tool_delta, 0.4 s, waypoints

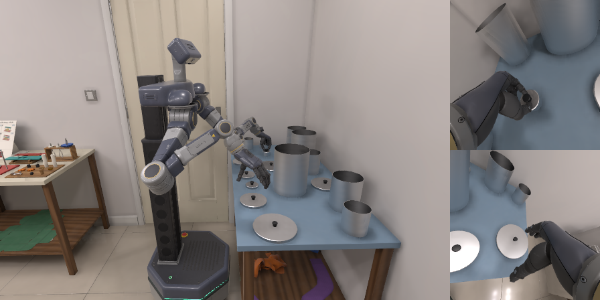R 99 434 859, 0 100 0, 92 0 -40, 96, tips 15 -12 123, 21 106 124, 4 106 125, -13 107 122, -28 104 102. L 283 572 1632, 5 100 -8, -91 1 -42, 7, tips 15 -32 123, 16 -65 124, 7 -44 63, -10 -42 56, -22 -41 51. Base. Camera 1378, -1 33 94, 100 3 0

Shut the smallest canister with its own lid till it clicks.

R500500500t500500500 L503499491499490500507t500506501i500496501m500500501r500500500l501500500 B500500500
